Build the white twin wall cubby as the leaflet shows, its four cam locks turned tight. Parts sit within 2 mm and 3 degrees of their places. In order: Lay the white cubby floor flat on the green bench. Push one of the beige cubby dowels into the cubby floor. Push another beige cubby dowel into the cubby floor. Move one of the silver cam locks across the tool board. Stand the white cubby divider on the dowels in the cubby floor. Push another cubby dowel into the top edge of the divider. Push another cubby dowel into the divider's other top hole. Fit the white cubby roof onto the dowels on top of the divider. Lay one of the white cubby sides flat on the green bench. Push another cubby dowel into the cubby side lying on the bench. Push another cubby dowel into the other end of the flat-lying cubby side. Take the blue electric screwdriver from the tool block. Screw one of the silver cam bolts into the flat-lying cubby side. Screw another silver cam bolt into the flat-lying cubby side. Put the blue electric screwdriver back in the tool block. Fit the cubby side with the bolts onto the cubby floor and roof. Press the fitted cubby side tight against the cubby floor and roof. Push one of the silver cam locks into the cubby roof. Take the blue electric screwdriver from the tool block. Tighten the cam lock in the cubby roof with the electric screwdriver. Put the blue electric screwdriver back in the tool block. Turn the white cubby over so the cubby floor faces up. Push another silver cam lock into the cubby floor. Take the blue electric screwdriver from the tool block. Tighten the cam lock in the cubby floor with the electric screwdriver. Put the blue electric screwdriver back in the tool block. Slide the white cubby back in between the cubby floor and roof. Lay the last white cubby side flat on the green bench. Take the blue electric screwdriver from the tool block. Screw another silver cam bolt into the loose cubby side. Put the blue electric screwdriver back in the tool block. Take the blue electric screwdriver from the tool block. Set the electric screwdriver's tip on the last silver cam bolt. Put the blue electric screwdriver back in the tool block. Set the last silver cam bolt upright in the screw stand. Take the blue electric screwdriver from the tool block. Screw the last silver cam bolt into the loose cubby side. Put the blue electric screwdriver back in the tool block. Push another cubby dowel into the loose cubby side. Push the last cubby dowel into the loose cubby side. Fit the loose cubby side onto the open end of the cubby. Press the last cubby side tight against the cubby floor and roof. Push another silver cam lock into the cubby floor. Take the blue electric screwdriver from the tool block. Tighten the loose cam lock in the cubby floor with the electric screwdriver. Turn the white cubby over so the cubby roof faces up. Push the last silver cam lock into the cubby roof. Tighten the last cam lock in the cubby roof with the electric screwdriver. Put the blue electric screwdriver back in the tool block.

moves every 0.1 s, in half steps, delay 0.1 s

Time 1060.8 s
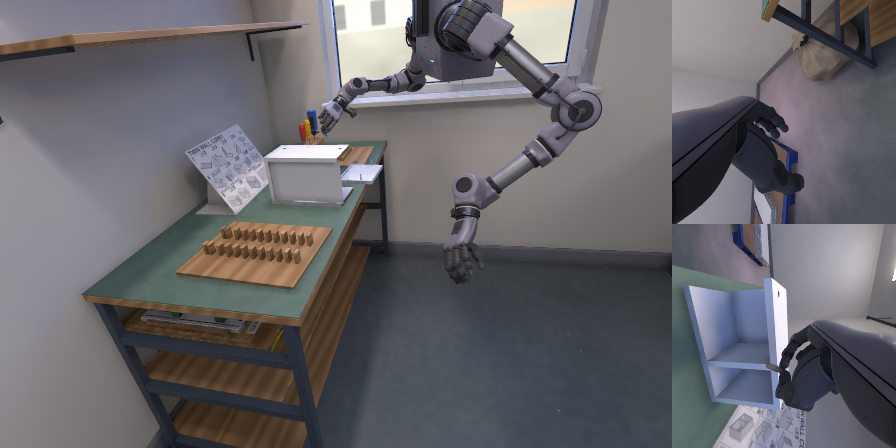C528 R471593636423561484508484402000t515540608i522557610m505545563r488542556l472540551e581568691 L570649448534583455585494552065t515494624i524413625m505413625r486414622l464413609e642562486

R472454426488498523500
R481472451492500514500
R492490482495500507500
hold
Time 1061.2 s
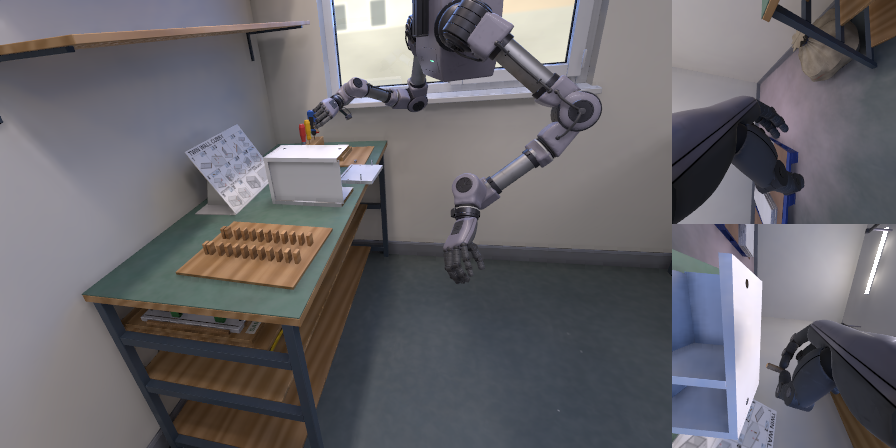C528 R466585623415549479511478403000t515540608i522557610m505545563r488542556l472540551e579580677 L570649447534583455585494552065t515494624i524413625m505413625r486414622l464413609e642562486

R501500503
B500500499
B500500492
B500500480
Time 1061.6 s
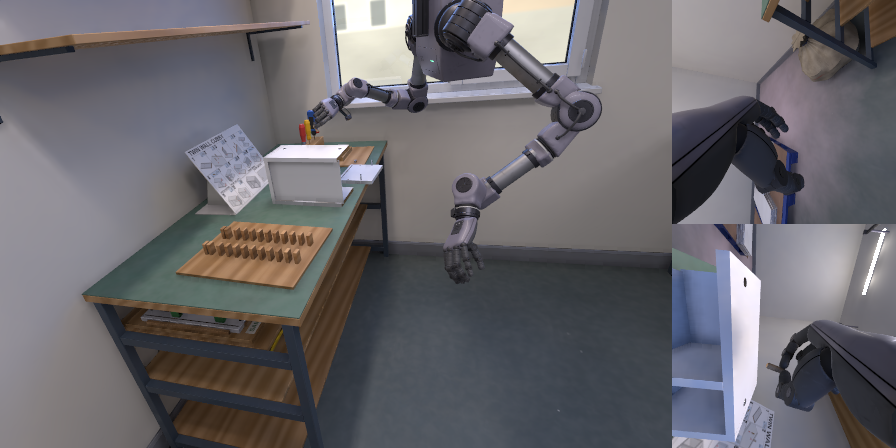C528 R466585623415548479512477403000t515540608i522557610m505545563r488542556l472540551e580580677 L570649448534583455585494552065t515494624i524413625m505413625r486414622l464413609e641562486

B500500465
B500500452
B500500441
B500500433
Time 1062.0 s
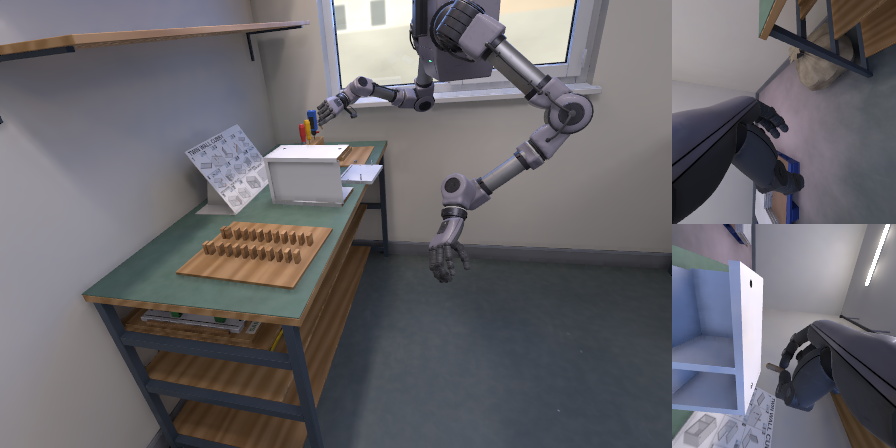C528 R473585637413548488500477403000t515540608i522557610m505545563r488542556l472540551e594580678 L555649451528583452590494542065t515494624i524413625m505413625r486414622l464413609e629562480

B500500429
B500500426
B500500427
B500500433
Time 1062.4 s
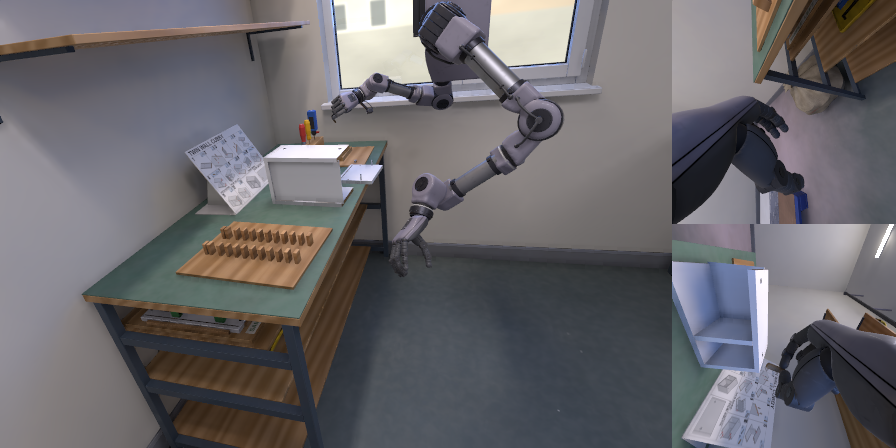C528 R489585661413548507480477405000t515540608i522557610m505545563r488542556l472540551e617580675 L530649461517583447597494522065t515494624i524413625m505413625r486414622l464413609e608562473

B500500441
B500500451
B500500463
R500500500501500498500 B500500478
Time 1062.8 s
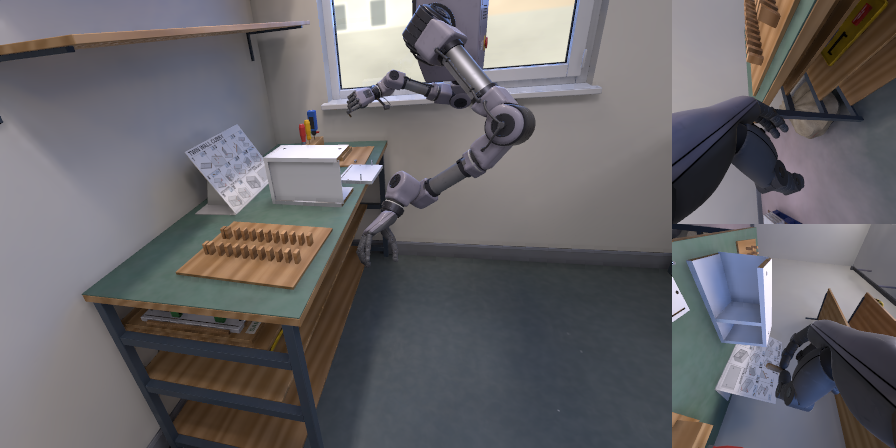C528 R505585677415548522464477410000t515540608i522557610m505545563r488542556l472540551e631580670 L511649473508583444600493505065t515494624i524413625m505413625r486414622l464413609e592562472

B500500491
hold
hold
R500546500 B500500500
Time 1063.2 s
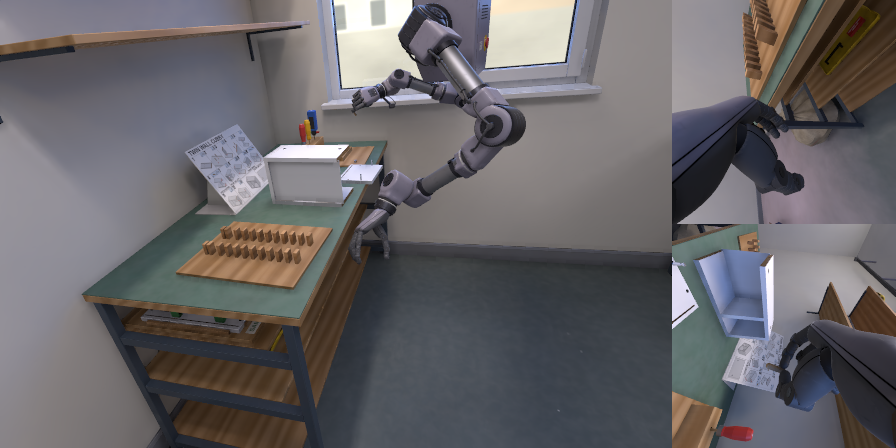C528 R508585679416549524461478410000t515540608i522557610m505545563r488542556l472540551e633580669 L509649475507583444600493502065t515494624i524413625m505413625r486414622l464413609e590562472

R498592499
R500612496
R499612497
R500610500500498500500
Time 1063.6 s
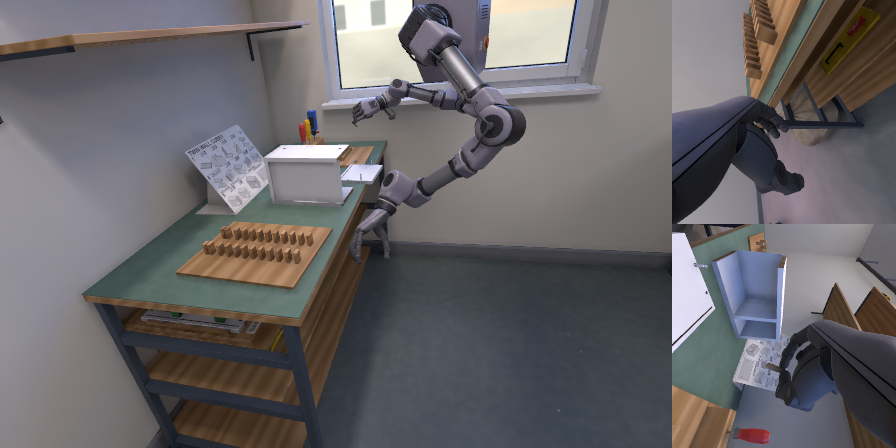C528 R508603679416549524461478410000t515540608i522557610m505545563r488542556l472540551e631585659 L509649475507583444600494502065t515494624i524413625m505413625r486414622l464413609e590562472

R498612499
R498608499
R501604498
R500582500500500500500
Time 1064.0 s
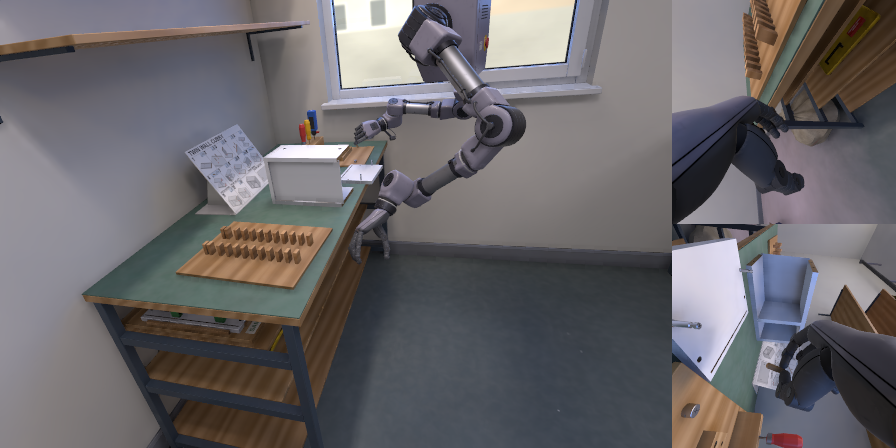C528 R507627679416548523462477410000t515540608i522557610m505545563r488542556l472540551e625589653 L509649475507583444600494502065t515494624i524413625m505413625r486414622l464413609e590562472

R500562500
R500538500
R500522500
hold
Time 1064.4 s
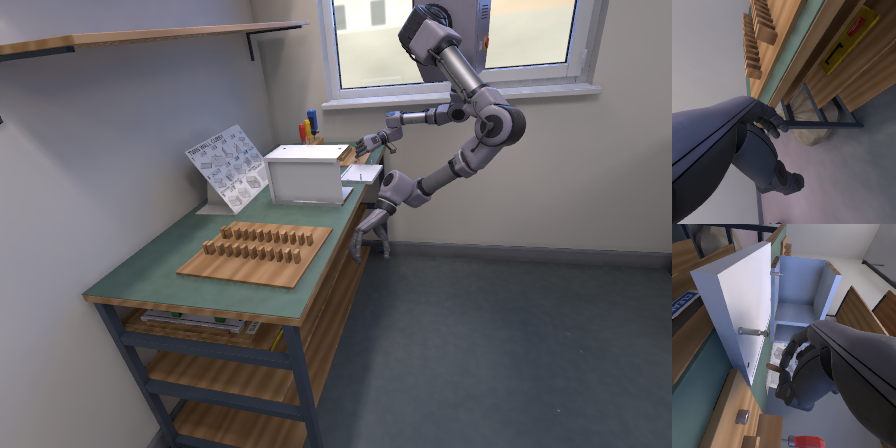C528 R507639678415548523462477410000t515540608i522557610m505545563r488542556l472540551e621590652 L509649475507583444600494502065t515494624i524413625m505413625r486414622l464413609e590562472

hold
hold
hold
hold
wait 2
